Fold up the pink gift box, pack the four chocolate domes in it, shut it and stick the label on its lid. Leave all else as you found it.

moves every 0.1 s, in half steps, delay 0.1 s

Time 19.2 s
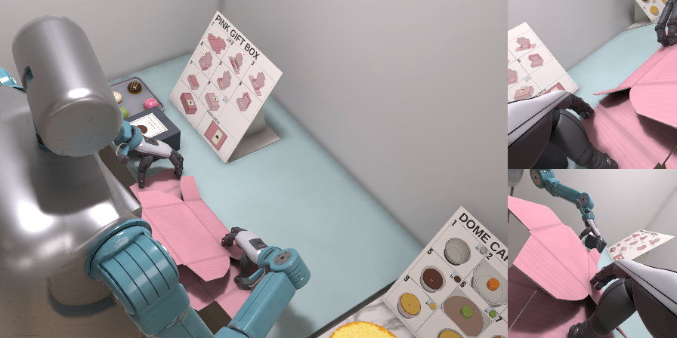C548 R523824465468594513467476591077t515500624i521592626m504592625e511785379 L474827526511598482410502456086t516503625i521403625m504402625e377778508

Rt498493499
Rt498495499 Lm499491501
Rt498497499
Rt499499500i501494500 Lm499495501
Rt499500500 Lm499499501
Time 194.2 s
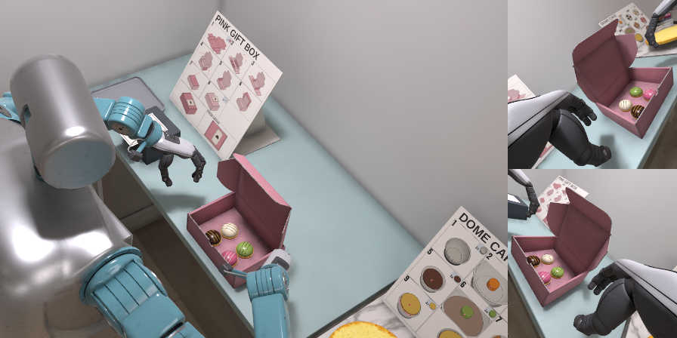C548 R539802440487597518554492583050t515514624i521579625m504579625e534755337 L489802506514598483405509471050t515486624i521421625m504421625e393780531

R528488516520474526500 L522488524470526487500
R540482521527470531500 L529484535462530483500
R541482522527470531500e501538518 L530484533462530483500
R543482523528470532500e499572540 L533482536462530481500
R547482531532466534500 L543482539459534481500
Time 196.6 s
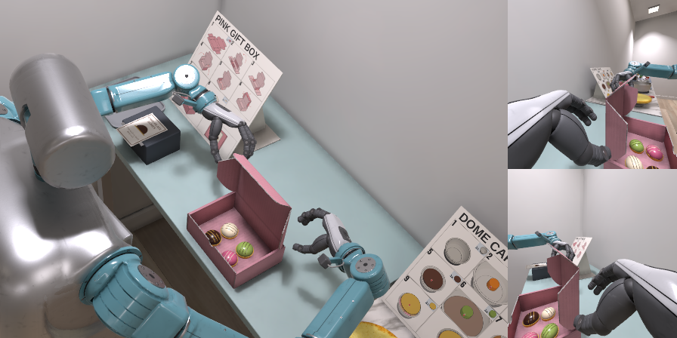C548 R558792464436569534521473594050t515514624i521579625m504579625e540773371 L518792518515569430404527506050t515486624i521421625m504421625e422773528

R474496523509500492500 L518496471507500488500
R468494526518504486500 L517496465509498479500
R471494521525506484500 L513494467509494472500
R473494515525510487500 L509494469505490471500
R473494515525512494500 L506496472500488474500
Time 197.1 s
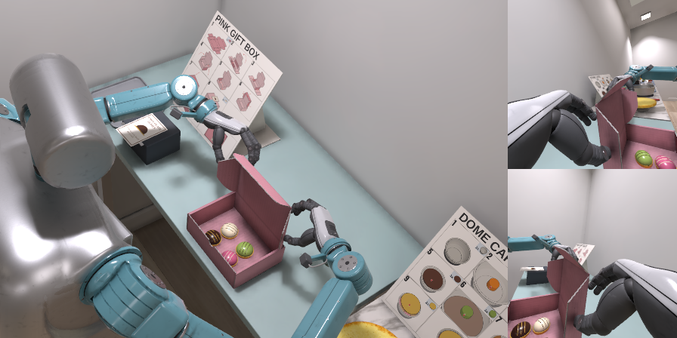C548 R552791470445570545520458589050t515514624i521579625m504579625e537777369 L522791511528570435409542506050t515486624i521421625m504421625e420778526

R479496514520514500500 L506496476495488481500
R482498514518512503500t500500501e479520484 L506498479491488485500
R488500509512510504500t500501501e485514486 L505500486492490491500
R493502502506508505500 L503500492494492495500e488510496
Lt501499500
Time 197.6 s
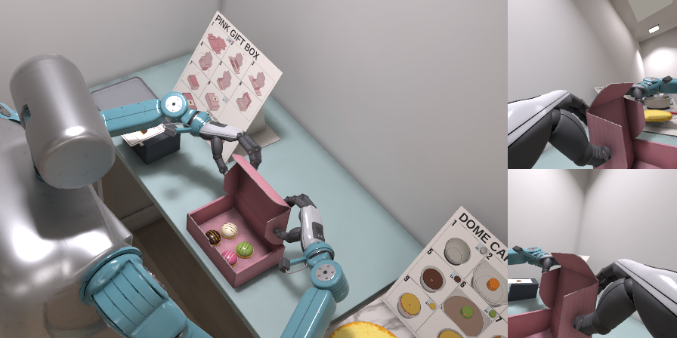C548 R548789473450562561529446579051t515514625i521579625m504579625e532783364 L523790506544562435416554494051t514486624i521421625m504421625e415787521

L500500500498498499500
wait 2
Lt501498500
hold
R499500502 Lt502498500
R498500503t501501499
hold
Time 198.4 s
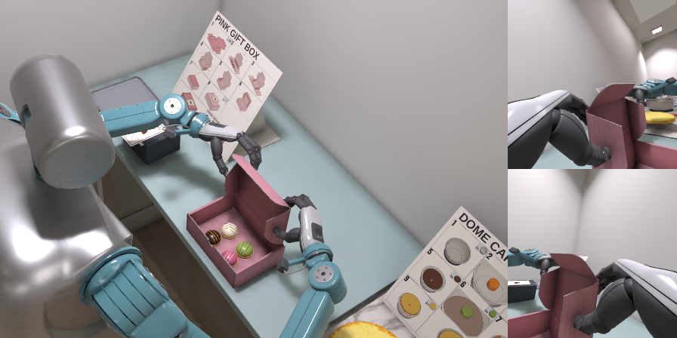C548 R548790473450561562530446578050t515514625i521579625m504579625e531783364 L524790506546561435417555493051t515486624i521421625m504421625e414787521

hold
hold
R487506490509500492500 L487508490506500489500
R475514483517498481500 L475516480513502480500t501498500
R470520480520496475500 L470520477520504475500
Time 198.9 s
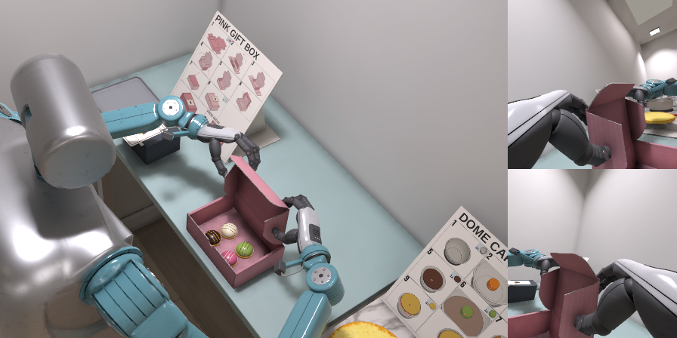C548 R546790473453561564528441576050t515515624i521579625m504579625e530784363 L522791505548560437419559494050t516485624i521421625m504421625e413788520

R473522482518494473500 L476522479522506474500
R477526484518492473500t500500501 L480526480521506476500
R477526487516492472500t500500501 L482526481523508477500
R477528484516492467500 L479528481527510475500
R475532480517490462500 L475532483531510473500
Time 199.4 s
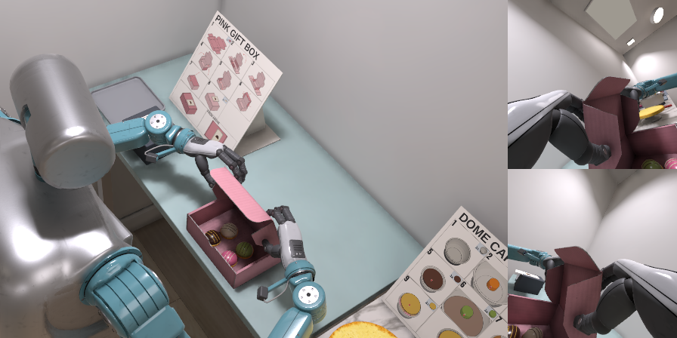C548 R540796468464560571507425566050t515514625i521580625m504579625e520792360 L516797500559560446435575512049t516485624i521420625m504421625e406796513

R476536482517490462500 L475534483532510474500t500500501
R478536486515490464500i500499501 L478534483531510476500
R483530489513492470500 L485530486526508480500t499501500
R488524493510494477500 L490526490521506483500i500501500
R494514498505496486500 L496514495512504491500
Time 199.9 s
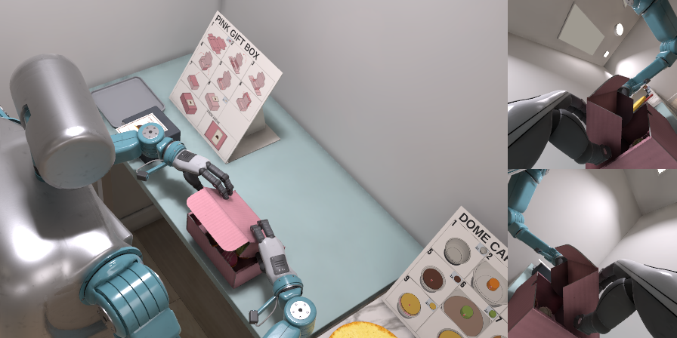C548 R535805464477559577477419555050t515514625i521580626m504579625e511798360 L511805497568559457454580537050t515485625i521420625m504421625e403800506

hold
L501504498502500501500
Rt500500499i501499499 Lt500502500i500501500
hold
R501498498492500494500 L502496501506500505500t500508500i500496501m500495500
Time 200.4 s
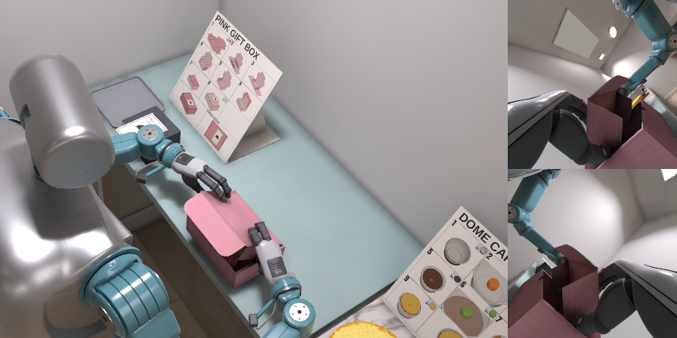C548 R535806464479559578473420553050t515515624i521579626m504579625e510798361 L511806496569559458456580541049t515484624i521420625m504421625e403801505

R502492494479500484500e535468471 L501484498521500516500t500511500i500494501m500494500
R503490492476500482500 L495470496518494532500t500511499i500494500
Ri500498500 L482458494501480544500t500508499i500498499
L472454491486470550500t501500500e472466549
Rt500500501 L470450490480466553500t500497501e487474536
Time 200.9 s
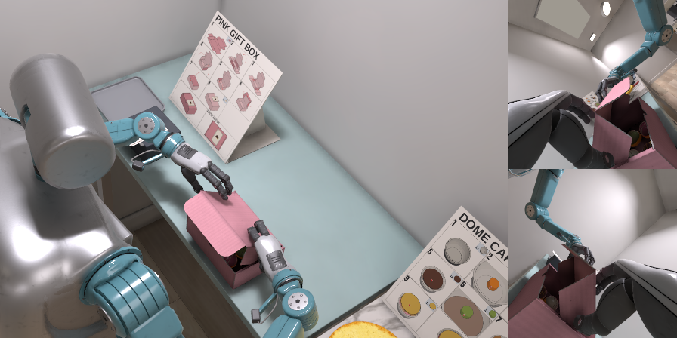C548 R535805463485570570466430563050t515514624i522580625m504579625e516793356 L508800495554578468434563542066t515496624i521415625m504415625e399795515

L470450490477462556500e509476527
L473450486478456561500e533476523
Ri499498500 L475450480479450567500t500499500
L499464462486446560500
Ri500498500 L530484438501446548500
